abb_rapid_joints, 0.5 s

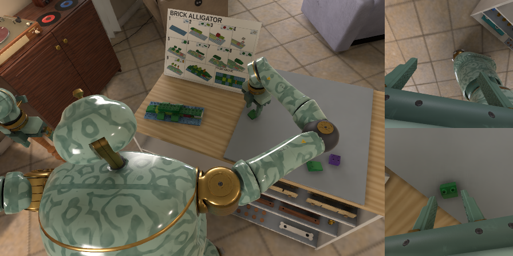R joints 114 65 -90 99 -125 111 52, 570 -377 54, 1 0 -100, -82 -57 -1, 44. L joints 55 127 -9 140 162 -101 65, 335 353 196, 0 0 -100, 0 -100 0, 110. Torso joints 104. Base. Camera -65 -246 857, 56 12 -82, 5 -99 -11
T_ROB_R: MoveAbsJ [114.3,65.4,-89.8,99.0,-125.2,111.2,52.5], vmax, fine, tool0;
T_ROB_R: g_MoveTo 44.4;
T_ROB_L: MoveAbsJ [54.7,126.6,-8.9,139.6,162.0,-100.9,64.9], vmax, fine, tool0;
T_ROB_L: g_MoveTo 110.0;
Set_torso [103.7];
Set_base [0.0,0.0,0.0];

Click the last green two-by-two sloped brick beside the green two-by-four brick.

T_ROB_R: MoveAbsJ [111.8,65.6,-89.6,99.4,-125.4,108.5,54.8], vmax, fine, tool0;
T_ROB_L: MoveAbsJ [54.7,126.6,-8.9,139.5,161.9,-100.9,64.9], vmax, fine, tool0;
